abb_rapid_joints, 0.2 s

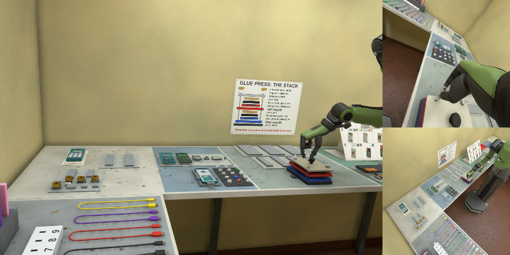R joints -38 18 135 -60 23, 284 -217 120, 2 0 -100, 99 -13 2, 4, tips 15 33 124, 15 61 125, 6 44 64, -10 43 57. Torso joints 825. Base. Camera 795 937 478, -1 -97 -23, -100 -1 7
MoveAbsJ [-37.8,17.7,134.7,-59.6,23.3], vmax, fine, tool0;
g_MoveTo 4.2;
Set_thumb [15.0,33.3,124.4];
Set_index [15.5,60.6,125.4];
Set_middle [6.1,44.4,64.5];
Set_ring [-10.1,42.8,57.1];
Set_torso [824.7];
Set_base [0.0,0.0,0.0];

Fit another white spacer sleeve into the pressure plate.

MoveAbsJ [-37.3,17.6,134.5,-59.9,23.1], vmax, fine, tool0;
g_MoveTo 0.0;
Set_thumb [15.3,40.8,122.5];
Set_index [16.5,53.3,123.4];
Set_middle [6.4,43.9,64.7];
Set_ring [-10.1,42.8,57.0];
Set_base [-10.9,0.0,-0.3];
